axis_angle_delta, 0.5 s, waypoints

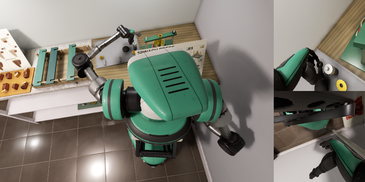R 37 -255 725, -67 -58 -45, 40 23 -89, 96, tips 15 -12 123, 21 106 124, 4 106 125, -13 107 122, -28 104 102. L 623 182 918, 0 1 -100, -98 18 0, 9, tips 17 -30 106, 18 -63 108, 6 -44 65, -10 -41 58, -21 -40 53. Base. Camera -177 43 1778, 39 9 -91, 4 -100 -8

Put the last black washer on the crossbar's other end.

right position: 0.1 0.0 -0.1; thumb: 0.0 0.0 0.0
left position: -3.8 -5.2 9.0; rotation: 0.04 -0.02 1.00 8.0; gripper: 0.5; thumb: 0.0 -0.1 -0.1; index: 0.1 0.3 -0.1; middle: 0.0 0.0 0.2; ring: 0.0 0.0 0.2; little: 0.0 0.0 0.2
base: 0.0 0.0 0.1
